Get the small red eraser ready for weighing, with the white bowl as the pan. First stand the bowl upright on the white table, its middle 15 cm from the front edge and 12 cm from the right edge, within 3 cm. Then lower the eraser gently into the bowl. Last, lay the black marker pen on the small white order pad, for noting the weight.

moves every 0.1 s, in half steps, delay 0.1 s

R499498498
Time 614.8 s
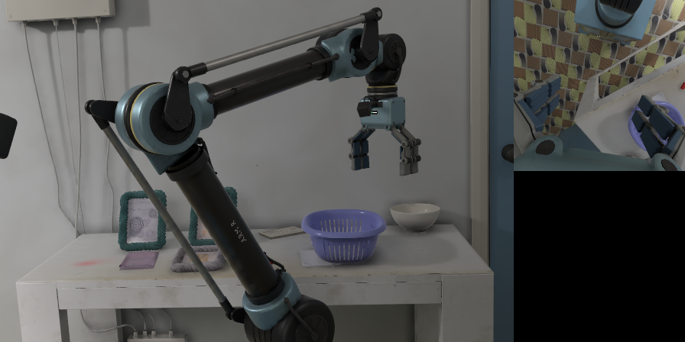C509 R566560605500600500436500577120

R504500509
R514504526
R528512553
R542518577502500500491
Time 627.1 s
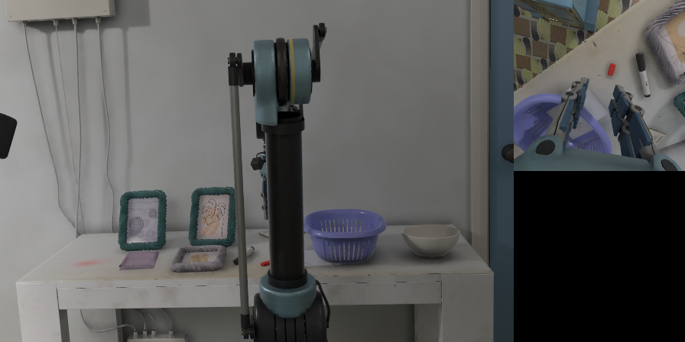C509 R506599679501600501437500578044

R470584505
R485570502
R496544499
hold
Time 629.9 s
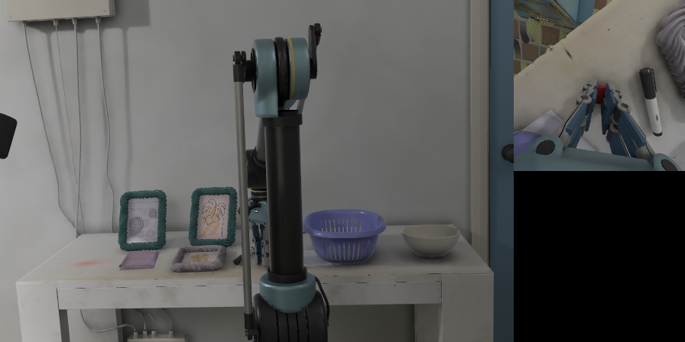C509 R500626681500600500437500578014

hold
R499488498
R498470500
R502444499
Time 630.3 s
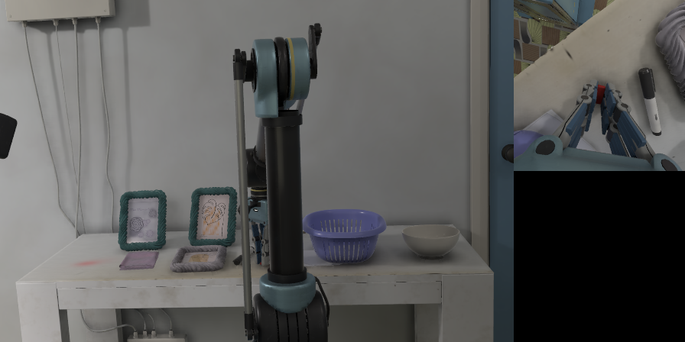C509 R500624681500600499437501578014

R506418501500498500500
R515400500
R525394500502496500500
R542402498502496499500
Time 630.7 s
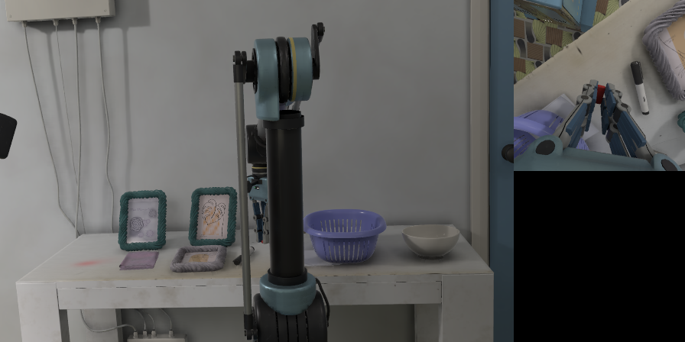C509 R503605681500600500436500577014

R556416500500494498500
R572432500500494500500
R586444502500492500500
R601458501500492498500
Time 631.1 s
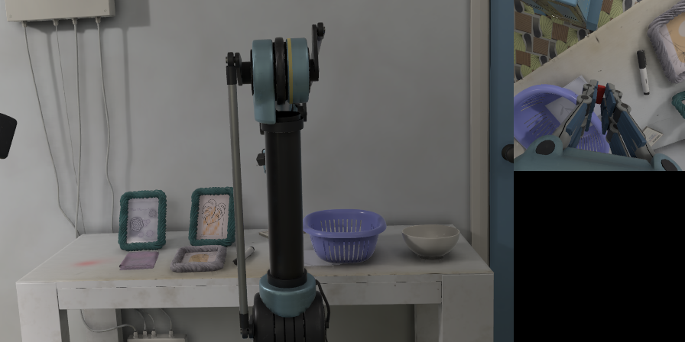C509 R517591681499600500432499573014

R614474500499490498500
R624490501499490498500
R628500500500490498500
R630506500500490498500
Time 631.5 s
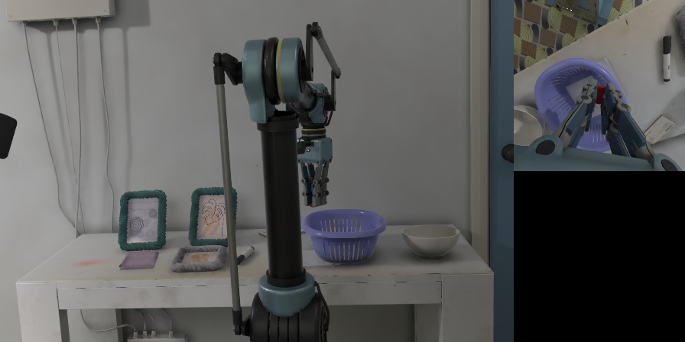C509 R541588682499600500427500569014

R630508500500490498500
R631508503499490496500
R630508500499490496500
R630510500500490498500
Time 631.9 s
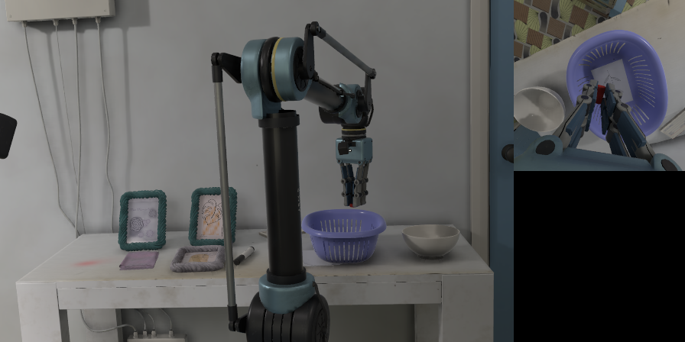C509 R567590682499600499423500563014

R630512500500490498500
R630516500500492498500
R630522500499494498500
R622530500
